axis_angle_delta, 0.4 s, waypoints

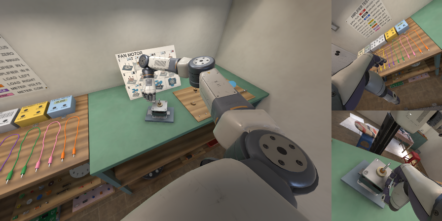R 554 -283 82, -11 -1 -99, -83 55 9, 0, tips 17 34 106, 19 56 108, 6 43 73, -10 40 65, -21 39 58. L 380 401 304, 0 0 -100, -100 0 0, 96, tips 15 12 123, 21 -106 124, 4 -106 125, -13 -107 122, -28 -104 102. Base. Camera 114 -46 530, 55 -40 -73, -59 -81 0

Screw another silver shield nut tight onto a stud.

right position: 0.2 -0.2 0.0; rotation: -0.11 0.00 -0.99 50.0; thumb: 0.1 0.9 -0.3; index: 0.2 -0.8 -0.4; middle: 0.0 0.0 -0.4; ring: 0.0 0.0 -0.4; little: 0.0 0.1 -0.4
left position: 0.0 -0.1 0.0
base: 0.0 0.0 0.0
